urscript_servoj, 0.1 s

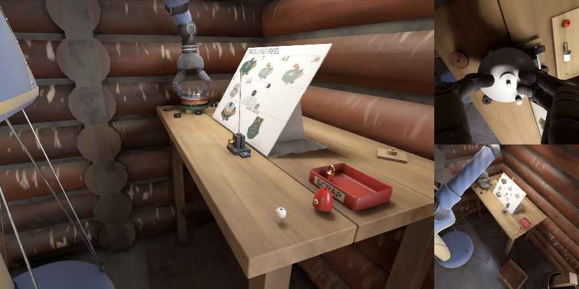R joints 117 -7 -126 95 -50 20 -142, 710 214 911, 6 -1 -100, 90 -44 6, 41, tips 0 -34 158, 15 30 160, -15 30 160. Torso joints 667. Base. Camera 404 -792 1083, 36 86 -36, 92 -38 0
servoj([2.0429, -0.1271, -2.1973, 1.6512, -0.8745, 0.3518, -2.4843])
rq_move(186)
set_thumb([0.000, -0.034, 0.158])
set_index([0.015, 0.030, 0.160])
set_middle([-0.015, 0.030, 0.160])
set_torso([0.667])
set_base([0.000, 0.000, 0.0000])

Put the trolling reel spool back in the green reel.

servoj([2.0607, -0.1213, -2.1872, 1.6566, -0.8819, 0.3652, -2.4843])
set_thumb([0.000, -0.034, 0.159])
set_index([0.015, 0.029, 0.160])
set_middle([-0.015, 0.031, 0.160])
set_base([0.000, 0.000, -0.0001])
